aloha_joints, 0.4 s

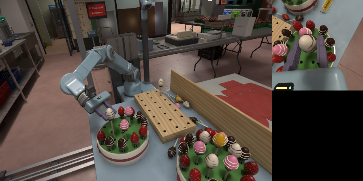R joints 44 45 14 56 30 78 68, 700 -294 204, 71 51 -50, 60 -80 3, 33. Torso joints 351. Base. Camera 1153 -314 556, -83 26 -50, 34 94 -7
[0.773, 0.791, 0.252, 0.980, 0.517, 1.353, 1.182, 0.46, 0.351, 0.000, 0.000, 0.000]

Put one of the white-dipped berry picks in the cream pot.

[0.778, 0.796, 0.256, 1.003, 0.529, 1.334, 1.164, 0.45, 0.351, 0.000, 0.000, 0.000]
